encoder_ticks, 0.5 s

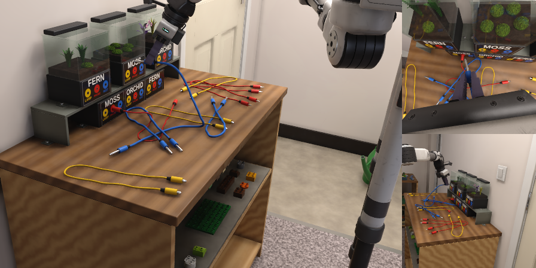R joints 62 105 -85 119 86 -65 44, 757 34 184, 46 15 -88, 32 -95 0, 11. Torso joints 613. Camera 165 1032 525, 35 -83 -44, -91 -42 5
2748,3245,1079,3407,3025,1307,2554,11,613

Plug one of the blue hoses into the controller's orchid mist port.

2808,3190,940,3427,2837,1348,2734,0,612
